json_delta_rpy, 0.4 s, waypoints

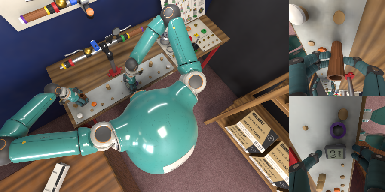R 327 -20 18, 0 17 -99, -100 0 0, 76, tips 0 -47 146, 12 46 146, -12 46 147. L 390 264 50, 1 -35 -94, 100 1 0, 26, tips 0 22 130, 12 -21 131, -12 -21 131. Base. Camera -67 134 932, 28 -21 -94, -54 -84 3

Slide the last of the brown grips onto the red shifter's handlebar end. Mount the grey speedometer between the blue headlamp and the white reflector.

{"right": {"position": {"x": 0.1, "y": 1.0, "z": -4.0}, "rotation": {"roll": 0.2, "pitch": -0.4, "yaw": -0.1}, "thumb": {"thumb_x": 0.0, "thumb_y": 0.7, "thumb_z": -0.1}, "index": {"index_x": 0.0, "index_y": -0.3, "index_z": 1.1}, "middle": {"middle_x": 0.0, "middle_y": -0.1, "middle_z": 0.1}}, "left": {"position": {"x": 0.2, "y": -0.3, "z": -1.9}, "rotation": {"roll": 0.0, "pitch": 0.1, "yaw": 0.0}, "grip": 0.08, "thumb": {"thumb_x": 0.0, "thumb_y": -19.2, "thumb_z": -12.5}, "index": {"index_x": 0.0, "index_y": 17.2, "index_z": -10.0}, "middle": {"middle_x": 0.0, "middle_y": 16.8, "middle_z": -9.2}}, "base": {"forward": 0.0, "left": 0.1, "turn_left": 0.0}}
